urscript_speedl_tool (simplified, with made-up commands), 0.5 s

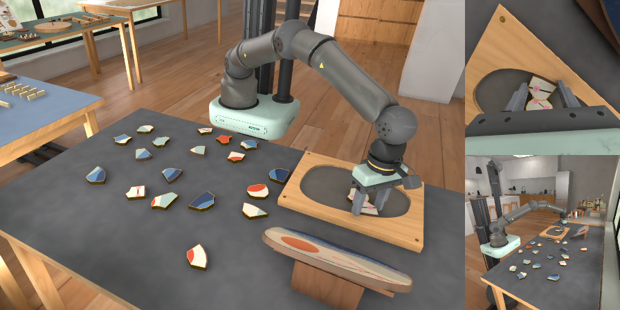R 331 524 562, 0 100 0, -95 0 -32, 54. Base. Camera 1339, 1 56 83, 100 -1 0

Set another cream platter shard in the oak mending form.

speedl(in_tool([0.000, 0.000, -0.011, 0.00, 0.00, -0.02]), a=5)
rq_move(94)
set_base([0.000, 0.000, 0.000])
